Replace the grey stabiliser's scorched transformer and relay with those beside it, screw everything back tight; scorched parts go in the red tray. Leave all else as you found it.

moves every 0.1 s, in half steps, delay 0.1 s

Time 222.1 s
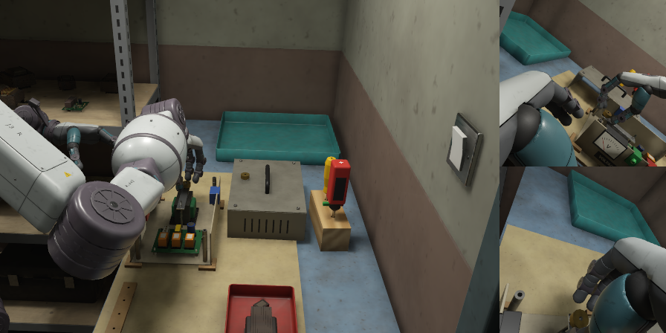C527 R462662544500600500543500590034t524529654i533584655m509583654e447608405 L402654556557539427421500439105t521505653i530379655m506379654e237644570

hold
hold
R498500499
L500500500
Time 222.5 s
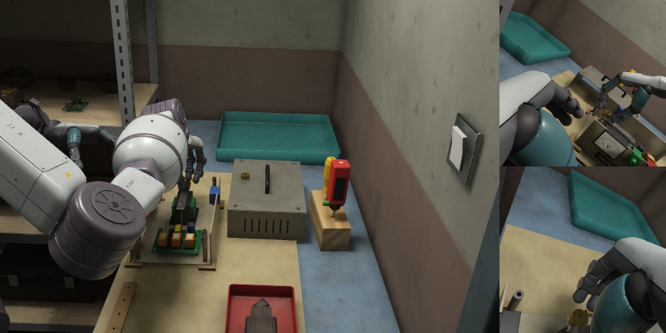C527 R462662543500600500543500590031t521533653i533584655m509583654e447608405 L402654556557539427421500439105t521505653i530379655m506379654e237644570

hold
hold
R499500515
R499500531
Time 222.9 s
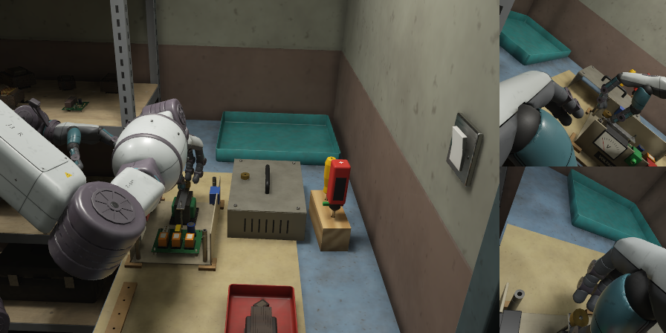C527 R462662544500600500543500590031t521533653i533584655m509583654e447608405 L402654556557539427421500439105t521505653i530379655m506379654e237644570

R497500535
R498500533t502506499
R506500531t502511499e509504525
R517500528t501515498
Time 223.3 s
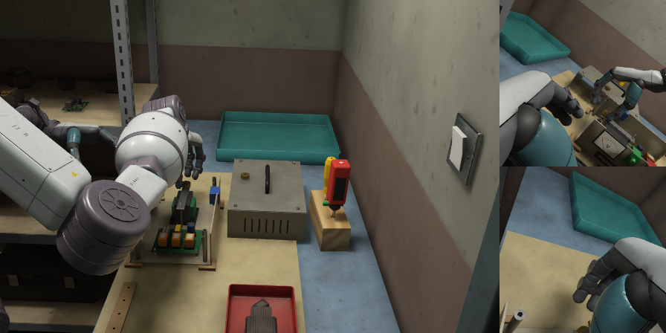C527 R461662550500600499543501590041t523523654i533584655m509583654e447611411 L402654556557539427421500439105t521505653i530379655m506379654e237644570

R531500519t498516498 L502500501
R536500506t495512498
R532500488t493506499
R521498478t498497500
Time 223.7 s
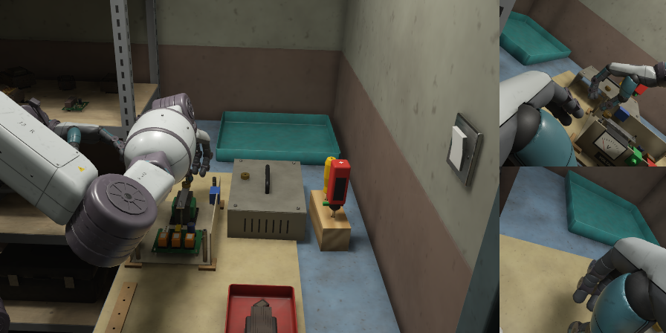C527 R467662553500600499543501590024t522539652i533584655m509583654e449610415 L402654556557539427421500439105t521505653i530379655m506379654e237644570

R515498485t500494501
R509496496t501493501i500501500m500501500
R511488501500502500500t501494501
R522478501500508500500
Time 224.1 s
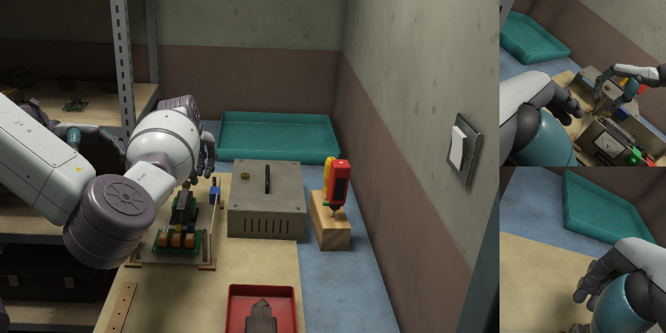C527 R470662550500600500543500590028t521535653i533584655m509583654e449609412 L402654556557539427421500439105t521505653i530379655m506379654e237644570

R551472498500520500500
R583470495500530500500
R606466494500538500500 L500500500
R613468494500542500500e516486525
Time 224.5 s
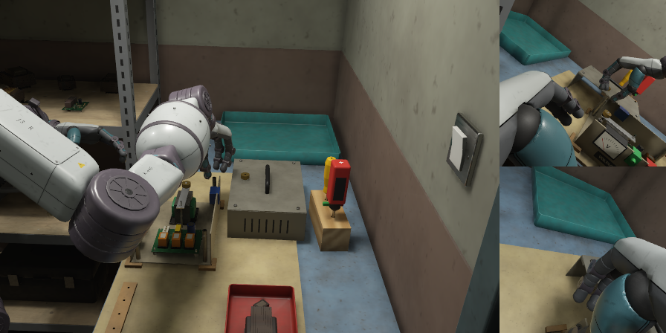C527 R483655550500600500558500581033t522531653i533584655m509584654e451607414 L402654556557539427421500439105t521505653i530379655m506379654e237644570

R599474495500538500500
R575486496501530498500
R542504498499518497500
R517516498
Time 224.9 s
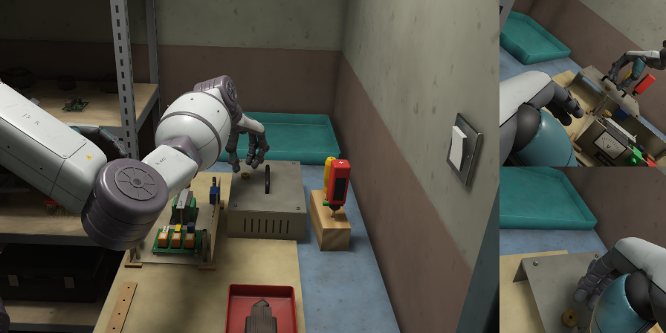C527 R503651549499600500577500564033t522531653i533584655m509584654e454605420 L402654556557539427421500439105t521505653i530379655m506379654e237644570

R504514500
hold
R500500500
hold
hold
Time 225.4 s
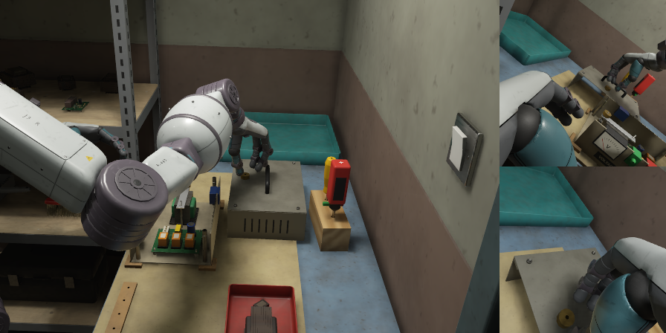C527 R504653548500600500577500563033t522531653i533584655m509584654e453606421 L402654556557539427421500439105t521505653i530379655m506379654e237644570

hold
R494508506
R491516513
R491520513
R496518507
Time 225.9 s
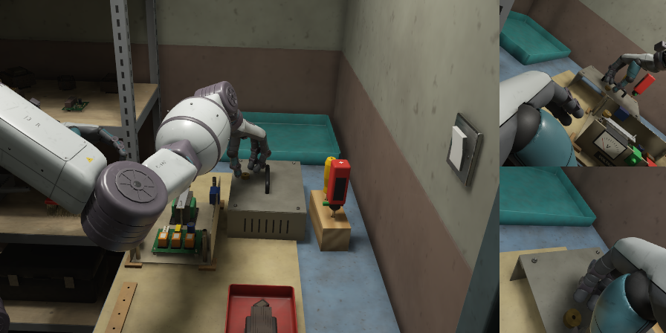C527 R502655550500600500577500563033t522531653i533584655m509584654e453608422 L402654556557539427421500439105t521505653i530379655m506379654e237644570

R499518502
R498518499
hold
R500504500
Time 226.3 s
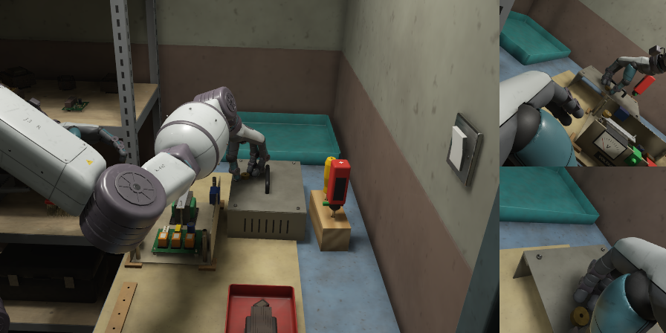C527 R502659551500600500577500563033t522531653i533584655m509584654e452609422 L402654556557539427421500439105t521505653i530379655m506379654e237644570

Rt500503500i500499500m500499500
Rt500506500i500495500m500496500
hold
Rt500506500i500495500m500496500
Rt500505500i500495500m500496500
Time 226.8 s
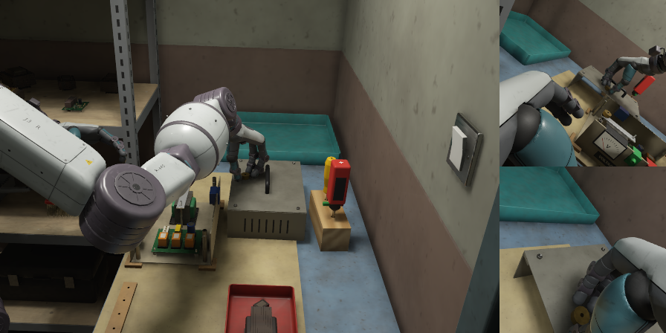C527 R502659551500600500577500563025t522535654i533580655m509581654e452609422 L402654556557539427421500439105t521505653i530379655m506379654e237644570

Rt500505500i500495500m500496500
Rt500506499i500495500m500496500
Rt500503500i500499500m500496501
Rt500501499m500496500
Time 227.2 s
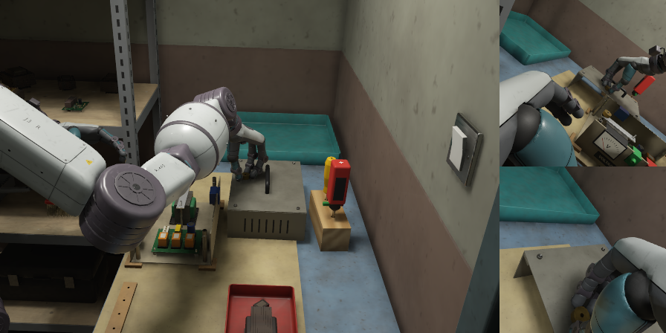C527 R502659551500600500577500563017t521539654i534576655m509576654e452609422 L402654556557539427421500439105t521505653i530379655m506379654e237644570

Rm500499500
Rt500507498i500495499m500498499
Rt501513497i499493498m500496498
R500500500t501518495i499491497m500494497
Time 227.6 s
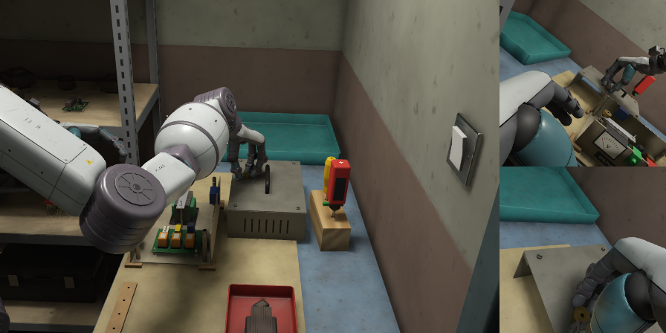C527 R502659551500600500577500563016t521539653i534575655m509575655e452609422 L402654556557539427421500439105t521505653i530379655m506379654e237644570

R500492500
R500482500m500494497
R502474501t502515496
R500474500
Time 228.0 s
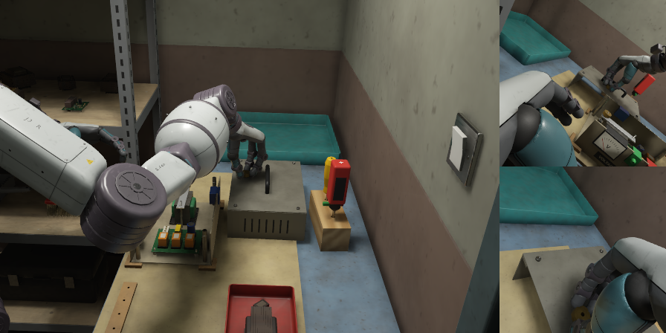C527 R502656551500600500577500563013t521541653i534574654m509575654e452609422 L402654556557539427421500439105t521505653i530379655m506379654e237644570

R500482500
hold
hold
hold
hold
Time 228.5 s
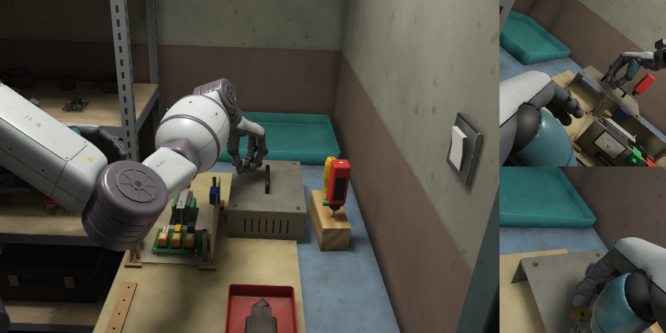C527 R502654551500600500577500563014t521541653i534574654m509575654e453608422 L402654556557539427421500439105t521505653i530379655m506379654e237644570

hold
R487500491500496500500
R473500478500492500500e496490466
R455500462502486501500e492486443
R439498448502480501500e488484427
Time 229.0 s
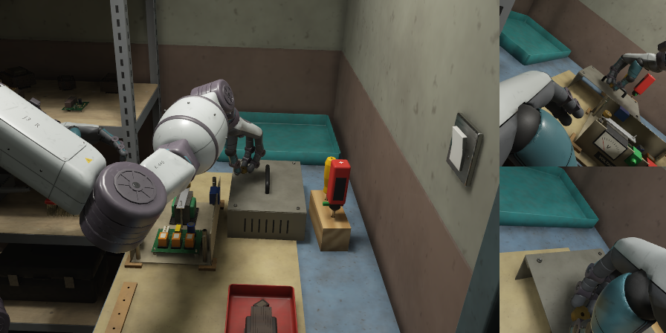C527 R499654549500600500576500565014t521541653i534574654m509575654e453607419 L402654556557539427421500439105t521505653i530379655m506379654e237644570

R424502435502476501500e480480411
R415498430500474500500e477470405
R409500425500472500500e473462403
R408502427501472503500e472458405
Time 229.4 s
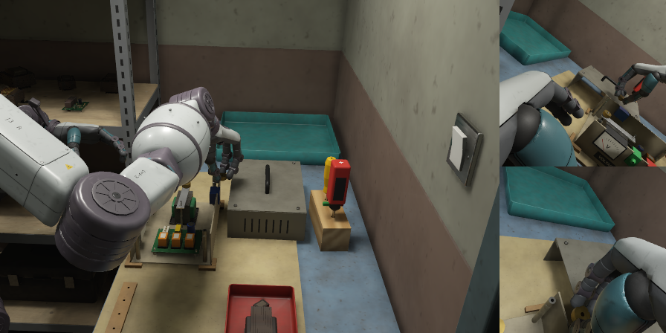C527 R484653536501600501564499577013t521541653i534574654m509575654e449602401 L402654556557539427421500439105t521505653i530379655m506379654e237644570

R417502431501474503500e474456415
R428500440501478503500
R446506457501482503500
R467514473499488502500
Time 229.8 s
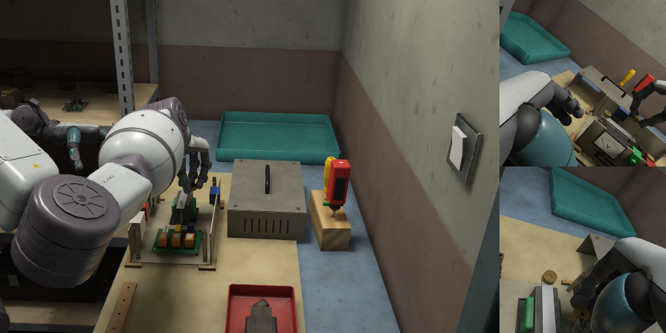C527 R468653523501600502550498587013t521541653i534574654m509575654e443593383 L402654556557539427421500439105t521505653i530379655m506379654e237644570

R484520487
R494522494
R498514499t503515496m499493497
hold
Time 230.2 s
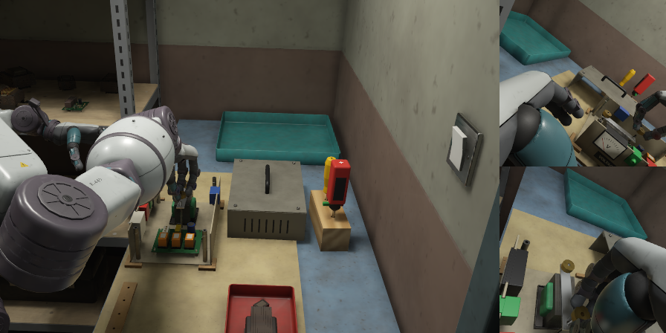C527 R462657517501600501543498590013t521541653i534574654m509575654e441592379 L402654556557539427421500439105t521505653i530379655m506379654e237644570

hold
hold
hold
hold
hold
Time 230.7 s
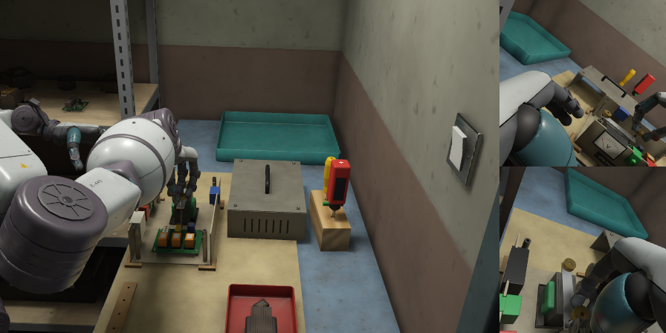C527 R462657517500600501543499590013t522541653i534575654m508574654e441592379 L402654556557539427421500439105t521505653i530379655m506379654e237644570

R501500503
hold
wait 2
R501502498
R499506497501500503500
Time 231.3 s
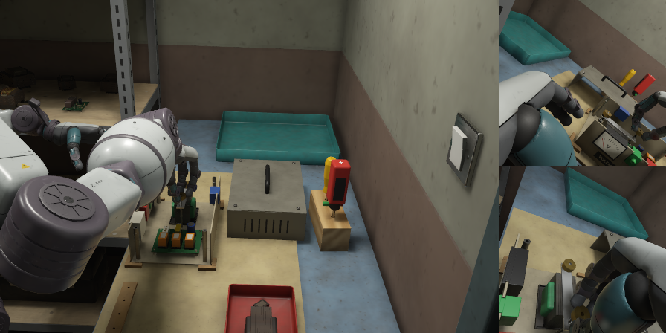C527 R462657518500600501543499590013t522541653i534575654m508574654e441592379 L402654556557539427421500439105t521505653i530379655m506379654e237644570

R499508497
R500508500
R500508500
R500506500
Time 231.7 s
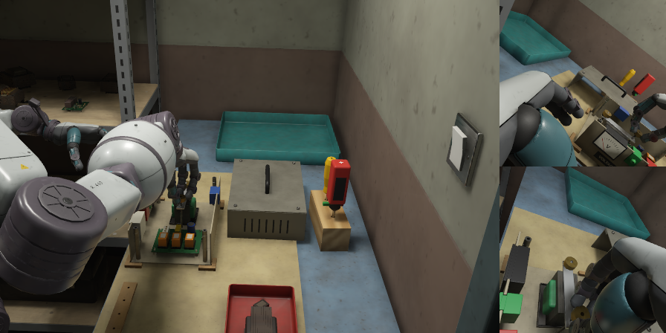C527 R462659517499600502543499590013t522541653i534575654m508574654e441592379 L402654556557539427421500439105t521505653i530379655m506379654e237644570

R500504500
hold
hold
hold
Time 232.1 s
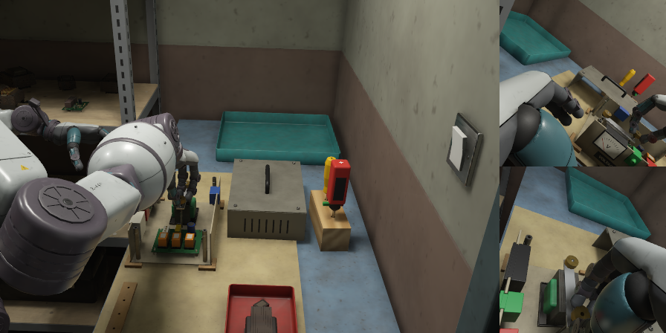C527 R462660517499600502543499590013t522541653i534575654m508574654e440593379 L402654556557539427421500439105t521505653i530379655m506379654e237644570

R500504500
R500508500
R500510500
R500510500t501511497i498493498m500496498
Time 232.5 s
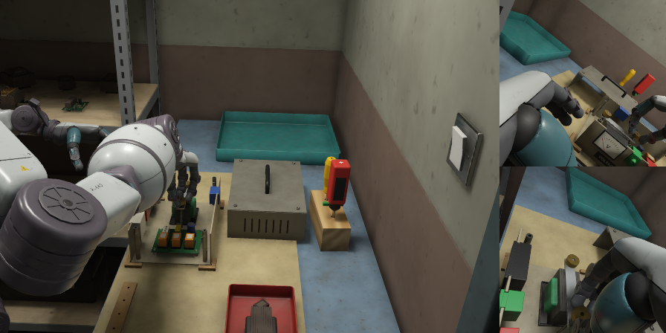C527 R462661517499600502543499590013t522541653i534575654m508574654e440593379 L402654556557539427421500439105t521505653i530379655m506379654e237644570

Rt500504499i499498499m500499499
R500500500t500499500i500501500m500501500
hold
Rt500499500m500501500
Rt500499500i500501500m500501500
R501500503t500497500i500503500m500504500
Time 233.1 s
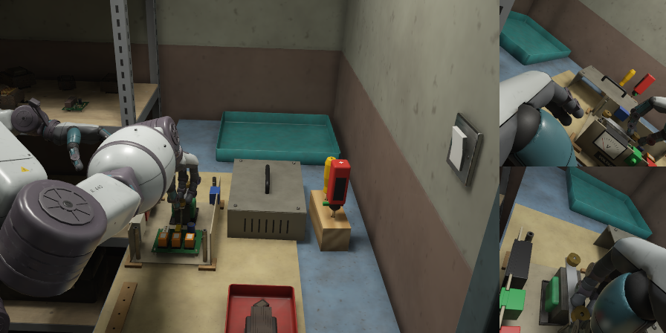C527 R461662517499600502543499590016t522539653i534576655m508575654e440594379 L402654556557539427421500439105t521505653i530379655m506379654e237644570

R500496521498500499500t500493500i500508500m500508501
R501494539496500498500t500493500
R500496541t500495499i499504500
R500496534t501502499m501501500
